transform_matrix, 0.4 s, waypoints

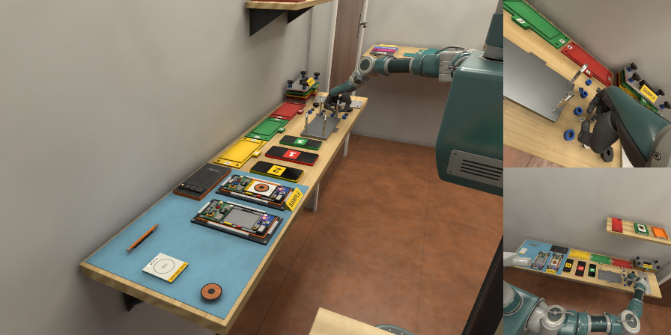R 578 -564 814, 1 0 -100, 99 13 1, 7, tips 18 31 106, 18 63 108, 6 43 74, -10 40 66, -21 39 60. Base. Camera 33 785 1325, 51 -71 -48, -81 -58 0
matrix: -0.130 0.991 0.005 0.578 0.991 0.130 0.000 -0.564 -0.001 0.005 -1.000 0.814; gripper: 0.007; thumb: 0.018 0.031 0.106; index: 0.018 0.063 0.108; middle: 0.006 0.043 0.074; ring: -0.010 0.040 0.066; little: -0.021 0.039 0.060
base: 0.000 0.000 0.000

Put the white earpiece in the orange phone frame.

matrix: -0.130 0.991 0.002 0.578 0.991 0.130 0.002 -0.563 0.002 0.002 -1.000 0.793
